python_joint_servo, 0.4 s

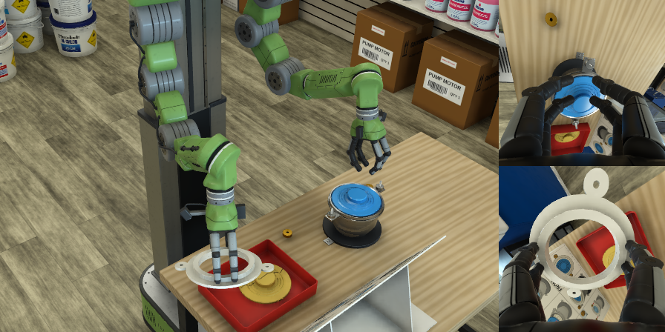R joints 16 2 39 83 124 136 -36, 545 -348 1041, 24 -15 -96, -80 53 -28, 126, tips 18 -72 147, 18 72 146, -18 73 146, -18 -72 147. L joints 4 -24 61 80 136 130 -40, 493 211 1016, 24 -3 -97, 96 16 23, 27, tips 18 22 147, 18 -20 146, -18 -20 147, -18 21 146. Torso joints 833. Base. Camera 1319 -942 2049, -60 52 -60, 64 77 2
right.servo_j([0.275, 0.031, 0.676, 1.441, 2.172, 2.375, -0.622])
right.gripper.move(0.126)
right.move_thumb(0.018, -0.072, 0.147)
right.move_index(0.018, 0.072, 0.146)
right.move_middle(-0.018, 0.073, 0.146)
right.move_ring(-0.018, -0.072, 0.147)
left.servo_j([0.062, -0.419, 1.072, 1.391, 2.375, 2.262, -0.706])
left.gripper.move(0.027)
left.move_thumb(0.018, 0.022, 0.147)
left.move_index(0.018, -0.020, 0.146)
left.move_middle(-0.018, -0.020, 0.147)
left.move_ring(-0.018, 0.021, 0.146)
torso.move(0.833)
base.move(0.000, 0.000, 0.000)

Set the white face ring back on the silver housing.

right.servo_j([0.032, 0.131, 0.667, 1.299, 2.099, 2.428, -0.615])
right.gripper.move(0.113)
right.move_thumb(0.016, -0.037, 0.152)
right.move_index(0.021, 0.027, 0.150)
right.move_middle(-0.015, 0.024, 0.150)
right.move_ring(-0.015, -0.023, 0.150)
left.servo_j([0.139, -0.376, 1.030, 1.414, 2.234, 2.453, -0.110])
left.gripper.move(0.025)
left.move_thumb(0.018, 0.021, 0.147)
left.move_index(0.018, -0.021, 0.147)
left.move_middle(-0.018, -0.021, 0.146)
left.move_ring(-0.018, 0.021, 0.147)
